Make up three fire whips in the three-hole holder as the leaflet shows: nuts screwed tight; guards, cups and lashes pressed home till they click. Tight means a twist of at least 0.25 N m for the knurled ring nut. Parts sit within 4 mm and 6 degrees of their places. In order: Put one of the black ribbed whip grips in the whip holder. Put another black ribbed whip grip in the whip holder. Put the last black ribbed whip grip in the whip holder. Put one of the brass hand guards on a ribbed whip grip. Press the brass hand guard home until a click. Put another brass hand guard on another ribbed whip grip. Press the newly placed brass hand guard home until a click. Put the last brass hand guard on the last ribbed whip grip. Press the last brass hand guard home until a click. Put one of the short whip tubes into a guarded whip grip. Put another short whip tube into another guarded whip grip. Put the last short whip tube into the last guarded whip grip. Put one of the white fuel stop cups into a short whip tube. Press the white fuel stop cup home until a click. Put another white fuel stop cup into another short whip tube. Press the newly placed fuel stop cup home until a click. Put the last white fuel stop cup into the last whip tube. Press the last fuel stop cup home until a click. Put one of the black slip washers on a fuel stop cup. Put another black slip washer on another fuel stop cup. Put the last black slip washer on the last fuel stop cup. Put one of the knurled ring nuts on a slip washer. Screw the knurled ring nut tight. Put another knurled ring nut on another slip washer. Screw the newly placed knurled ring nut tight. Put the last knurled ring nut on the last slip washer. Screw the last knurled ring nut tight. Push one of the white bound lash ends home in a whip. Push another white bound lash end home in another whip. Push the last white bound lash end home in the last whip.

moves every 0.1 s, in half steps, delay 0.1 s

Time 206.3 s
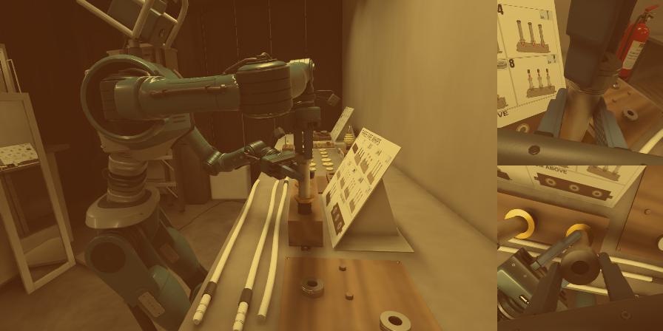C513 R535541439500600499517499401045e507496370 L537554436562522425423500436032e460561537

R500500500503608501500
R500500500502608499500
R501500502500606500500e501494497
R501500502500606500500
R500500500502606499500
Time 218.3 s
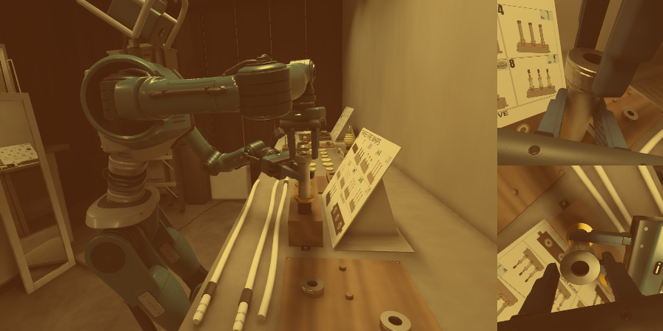C513 R535541439500600500418500557054e507497370 L537554437562522425423500436032e460561537

R500500500500500500460
R500500500500500500460
R500500500500500500460
R500500500500500500490
R500500500500510500490
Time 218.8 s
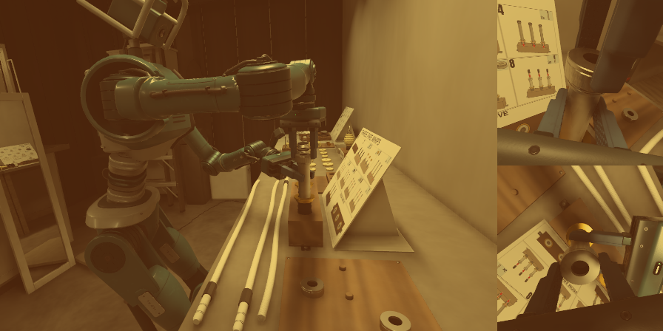C513 R535541439500600500418500557045e507497370 L537554437562522425423500436032e460561537

R500500500500550500490
R500500500500590500500
R500500500500604500500
R500500500500606500500
R500500500501606502500
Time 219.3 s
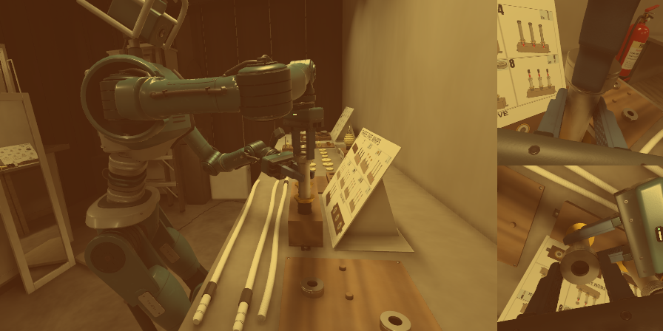C513 R535541439500600500461500592045e507497371 L537554437562522425423500436032e460561537

R500500500503606501500e500496500
R500500500502608499500
R500500500500608500500
R500500500500606500500
R500500500500606500500
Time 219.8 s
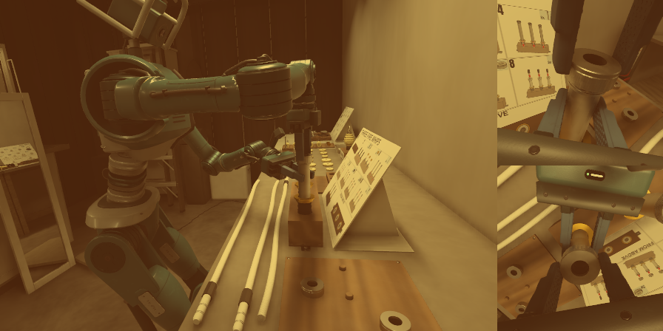C513 R535541439500600500566500575045e507497371 L537554437562522425423500436032e460561537

R500500500502608499500
R500500500500608500500
R500500500500606500500
R500500500500606500500e501492497
R500500500500606500500
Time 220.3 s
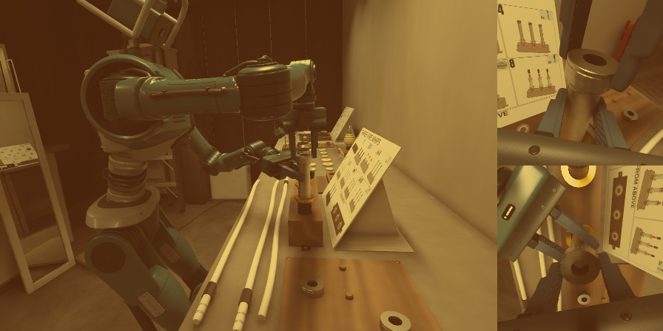C513 R535541439500600500600500493045e507497371 L537554437562522425423500436032e460561537

R500500500500608500500
R500500500500608500500
R500500500502606499500
R500500500502606499500
R500500500501608502500
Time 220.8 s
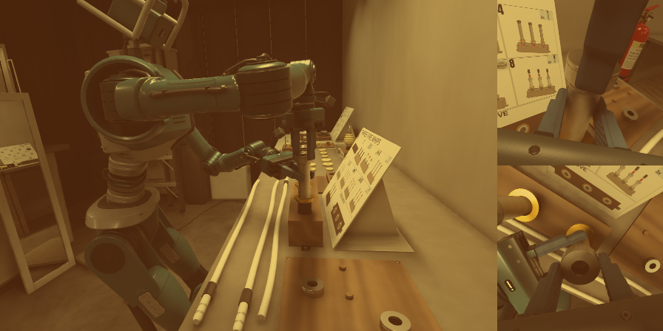C513 R535542439500600500546500411045e507497370 L537554437562522425423500436032e460561537

R500500500501608502500
R500500500501608502500
R500500500500608500500
R501502502500610500500
R500502500500610500500
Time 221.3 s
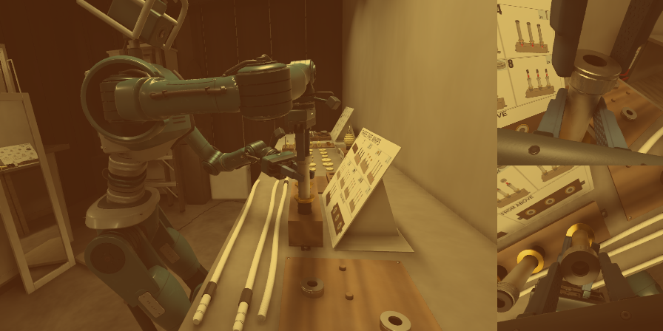C513 R535541439500600500450500414045e507497370 L537554436562522424422500437032e461561537

R500502500500610500500e500496500
R501500502502610499500
R500500500502600499500
R500500500501560502500
hold
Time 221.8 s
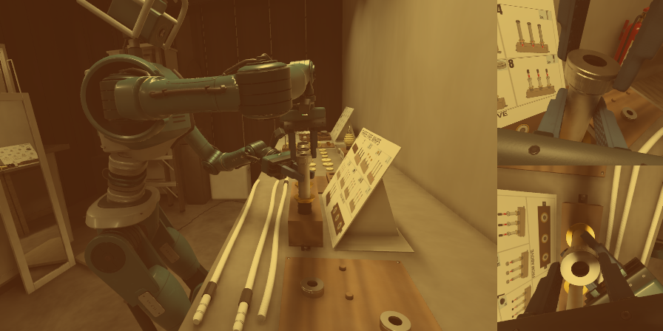C513 R535542439500600500400500495045e507497370 L537554436562522424422500437032e460561537

R501500502500506500500
hold
hold
R502500499500502500520 L500500500502498499529
hold
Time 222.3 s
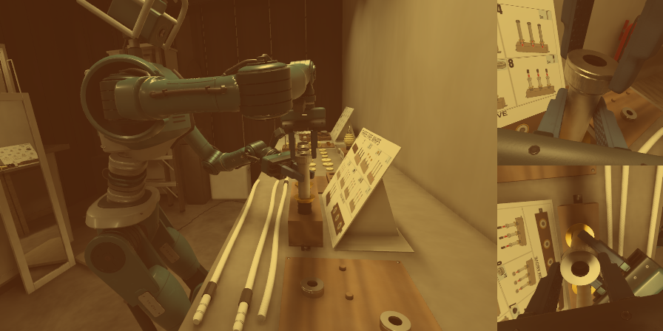C513 R535542439500600500400500503045e507497370 L537554436561522424422500437032e461560537

hold
hold
hold
hold
R500498500 L499500503
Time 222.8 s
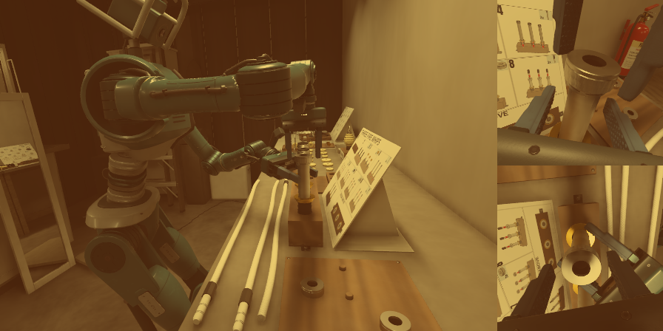C513 R535542439500600500400500504065e507497370 L537554437562522425423500436061e460561537

R500482500 L492496511
R499468498500496500500 L485494519
R500466487500478500500 L478492527
R503474470500458500500 L470492535500498500500
R505492446500444500500 L458490550498494501500e438520524
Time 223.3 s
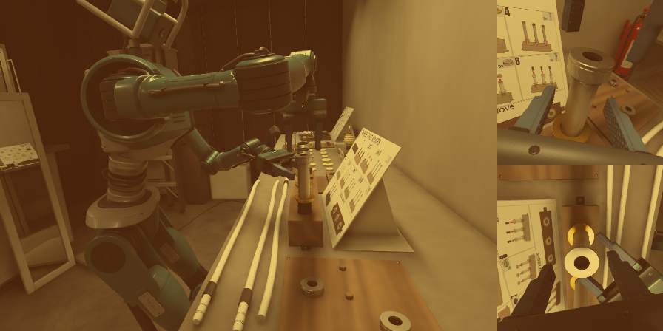C513 R535535437500600500400500492065e507494370 L533552442562522425423500436061e458561540

R503512425500436500500 L448488566497490499500e411530518
R500532415500432500500 L455490580499488498500e408522526
R497546417500430500500 L475492588500488500500e421506535
R495556422500430500500 L507498590500490500500e456488546
R491562424499432498500 L534502586500490500500e489474555
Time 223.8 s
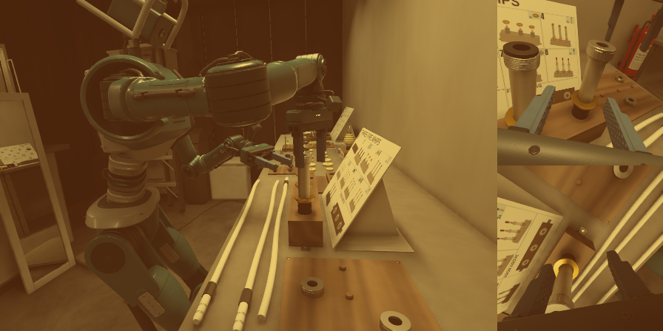C513 R535543416500600500424500435065e497497355 L523550463569522431430500429061e437566548

R489566428499434498500 L545502569500492500500
R488568430500434500500 L542500548500494500500
R486570431500436500500 L525500523
R485570434500438500500 L508500507
R484570436500440500500
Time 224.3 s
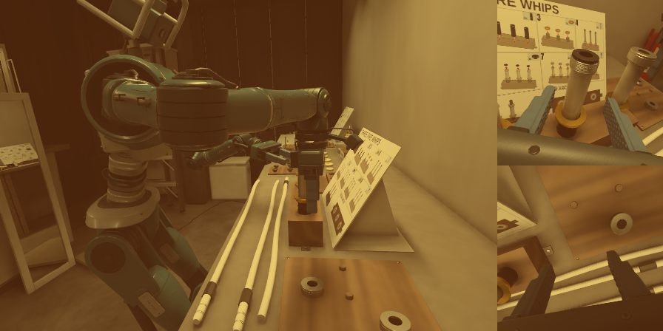C513 R531563394500600500482500402065e480504340 L532550476573522435433500425061e437560559

R484572436499440498500 L500500500
R482574437499440498500
R482570442500444500500
R488558453500456500500
R491540469500468500500
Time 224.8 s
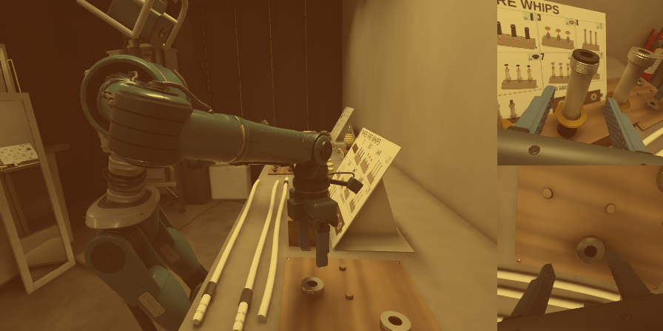C513 R527581379500600500531500405065e471505335 L532550476573522435433500425061e437560559

R494520483500484500500
hold
R500500500
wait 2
R501504502 L502500499
R501524502e509502504 L514504488
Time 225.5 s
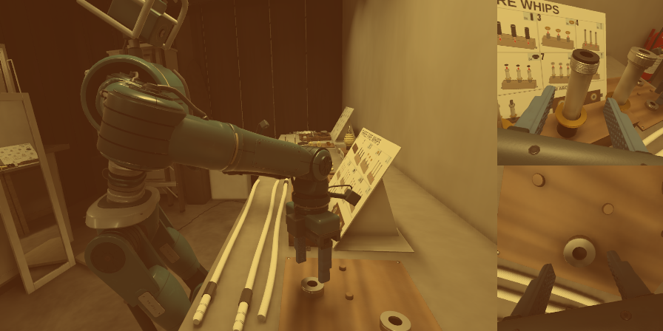C513 R526585376500600500540500409065e469506334 L532550476573522435433500425061e437560559

R503546501e515506508 L529508477
R503550501 L539510470
R500540500 L540510469
R500522500 L533508472
L523506479
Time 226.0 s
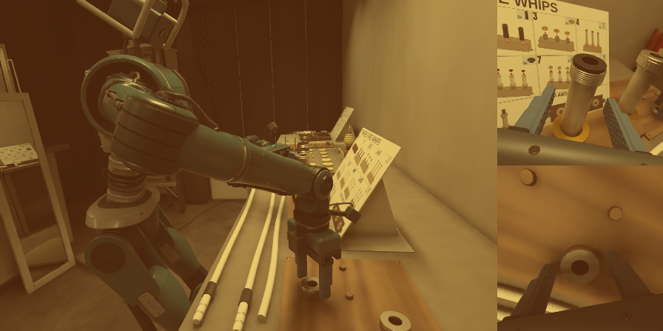C513 R526595376499600500540500409065e472508336 L539552470573522435433500425061e445562552

R500500500 L511504490
hold
L500500500
hold
R500500500500500500460 L500500500500500500460
R500500500500500500460 L500500500500500500460
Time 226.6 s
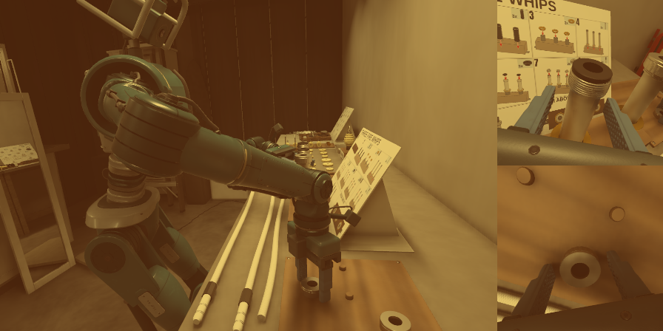C513 R526596376500600500540500409065e472509336 L543553467573522435433500425061e447562549

R500500500500500500460 L500500500500500500460
R500500500500500500460 L500500500500500500460
R500500500500500500460 L500500500500500500464
R500500500500500500490
R500498500500500500490
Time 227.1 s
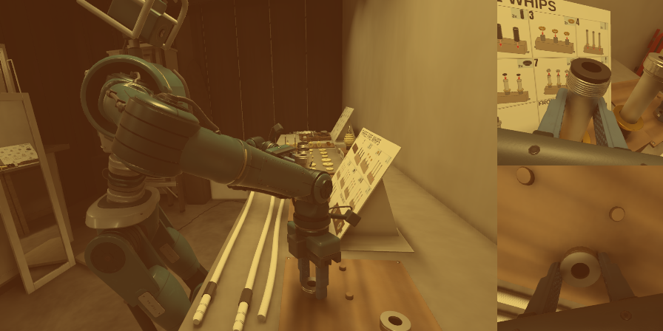C513 R526596376500600500540500409045e472509336 L543553467573522435433500425031e447562549

R500490500500500500490
R500478500500498500500
R503462505499486498500
R504446513499472498500
R505430524500466500500
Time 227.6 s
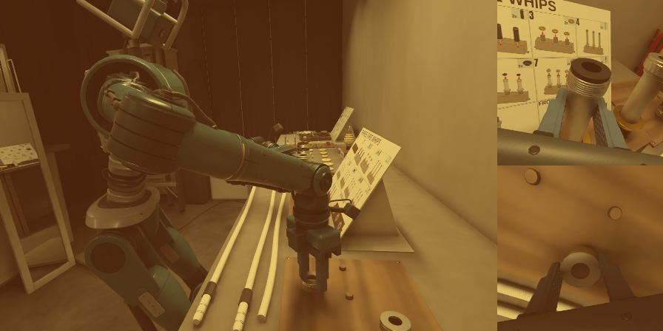C513 R527591376500600500545500411045e471507335 L543553467573522435433500425031e447562549

R508420534501464502500
R511414544500464500500
R511412550500464500500
R514412555498464501500
R516414559498464501500
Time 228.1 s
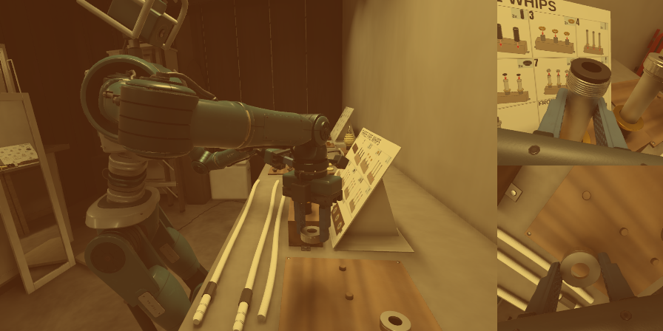C513 R529569387501600500572500431045e474503336 L543553467573522435433500425031e447562549

R517418565500464500500
R516422568500464500500e551478535
R517428570500464500500e554474542
R518434572500464500500e554476547
R518442572500464500500e550478551
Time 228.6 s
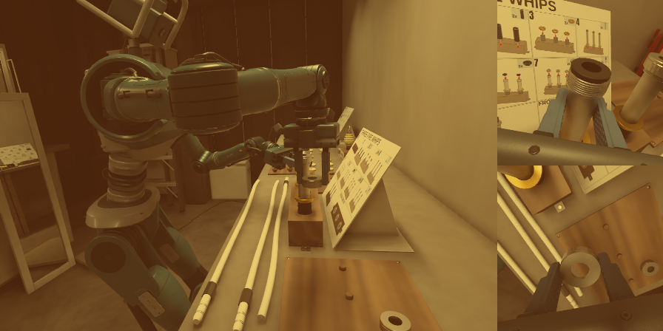C513 R534546405500600500591500460045e488498346 L543553467573522435433500425031e447562549

R516448572500464500500
R517458574500464500500
R518466576500464500500
R516476577500464500500
R514482578500464500500
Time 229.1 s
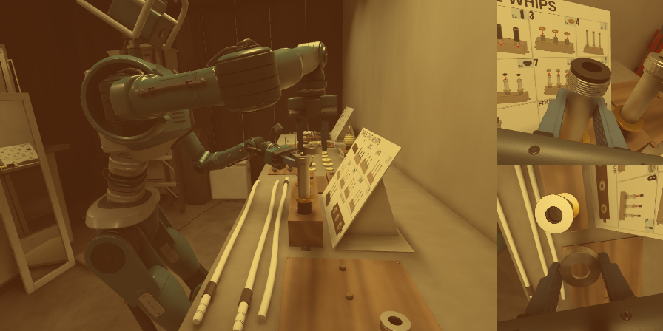C513 R539532428500600500600500497045e504492366 L543553467573522435433500425031e447563549

R513492581502464499500
R513500585502464499500
R515508589499464498500
R514512591499466498500
R510512578502472499500
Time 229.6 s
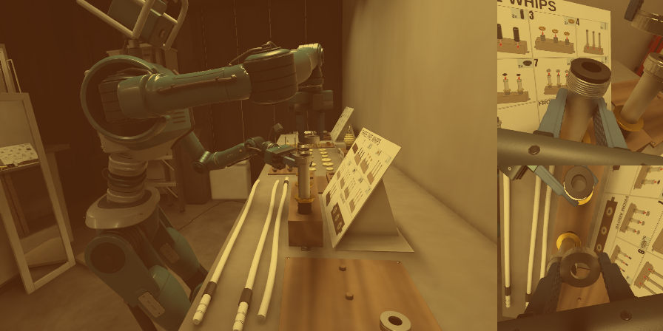C513 R542532449500600499596500528045e511491382 L543553467573522435433500425031e447563549

R506512557502480499500
R504506530500490500500
hold
hold
hold
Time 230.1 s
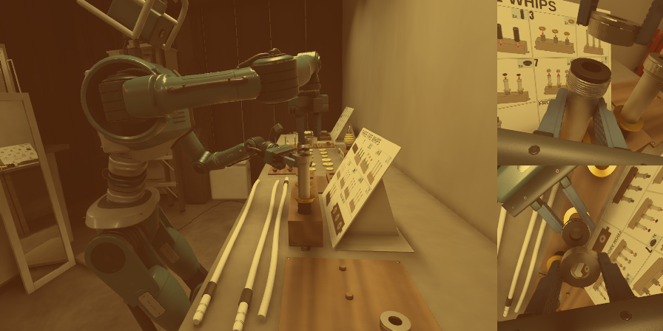C513 R544534462500600499590500543045e514491395 L543553467573522435433500425031e447563549

R500500500
hold
R498502505
R493504517
R488508526
R487512531
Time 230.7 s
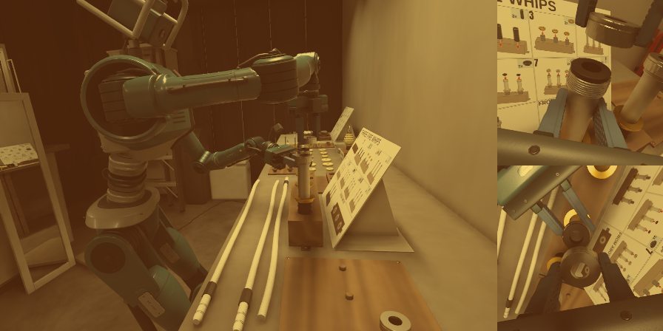C513 R543534463500600500590500543045e514491396 L543553467573522435433500425031e447563549

R488514526
R493518517
R497518508
R499518503
R500514500
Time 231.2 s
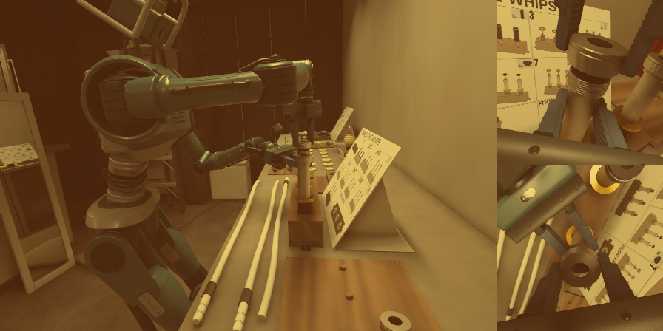C513 R541538469500600499590500543045e514493400 L543553467573522435433500425031e447563549

R501512497
R501508497502524499500
R500506500500566500500
R501504502500594500500
R501502502500604500500
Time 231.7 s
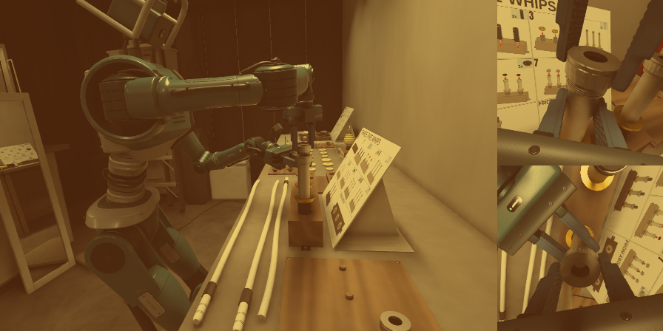C513 R541541469500600500598500521045e514495400 L543553467573522435433500425031e447563549

R500502500500606500500
R500502500500604500500 L500500500
R500502500501604502500
R500502500501604502500
R500502500501604502500
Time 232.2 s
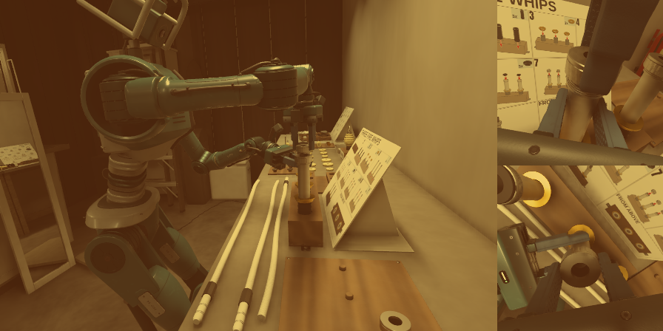C513 R541541469500600500571499429045e514495400 L543553467573522435433500425031e447563549

R500502500503606501500
R500502500503606501500
R500502500503604501500
R501502502503604501500
R499502503503604501500
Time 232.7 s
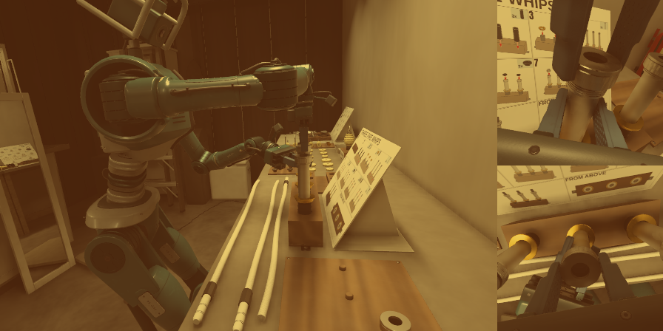C513 R541541469501600499479499402045e514495400 L543553467573522435433500426031e448562549

R499502503503604501500
R499502503503604501500
R500502500503606501500
R500502500502606499500
R501502502502580499500
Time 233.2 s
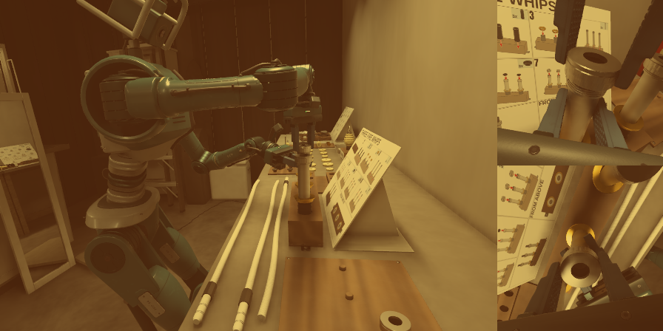C513 R541541469500600499406500465045e514495400 L542553467573522435433500425031e447563549

R501502502502538499500
hold
hold
R501502502502500499510
R501502502502500499509
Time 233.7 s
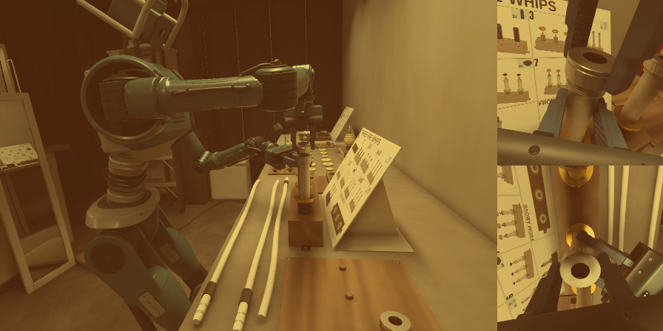C513 R541541469500600499400500502045e514496400 L542553467573522435433500425031e447563549

hold
hold
R500498500500492500500
R500498500500454500500
R500498500500414500500
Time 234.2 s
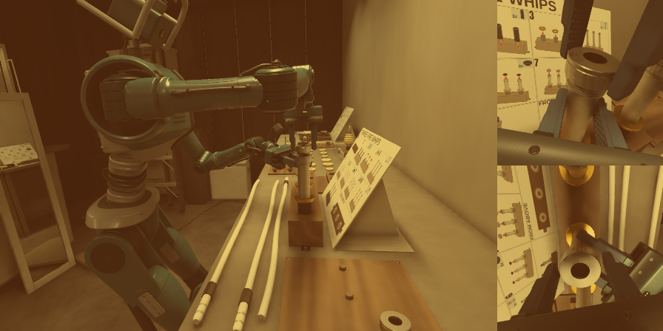C513 R541542469500600500400500499054e514496399 L543553467573522435433500425031e447563549

R500500500500396500500
R500500500500394500500
R500500500499394498500
R500500500499392498500
R500500500500392500500
